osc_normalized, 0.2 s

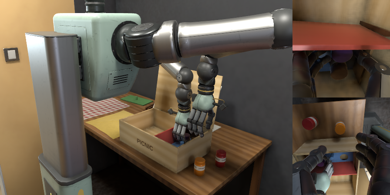R 346 -269 1013, -2 -1 -100, -100 -1 2, 60, tips 0 -40 145, 23 38 146, 0 38 146, -23 38 147. L 462 -102 873, 16 1 -99, 99 1 16, 54, tips 0 35 145, 23 -34 147, 0 -37 147, -23 -29 146. Base. Camera -407 -758 1437, 64 70 -32, 74 -68 0

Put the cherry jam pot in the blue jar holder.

[0.079, -0.013, -0.056, 0.004, 0.029, 0.000, 0.02, 0.000, -0.007, -0.001, 0.000, 0.010, 0.000, 0.000, 0.000, 0.000, 0.000, 0.000, 0.000, -0.003, -0.001, 0.068, 0.000, 0.000, 0.000, 0.15, 0.000, 0.003, -0.006, 0.000, 0.000, 0.000, 0.000, 0.016, 0.001, 0.000, 0.000, 0.000, 0.000, 0.000, 0.000]
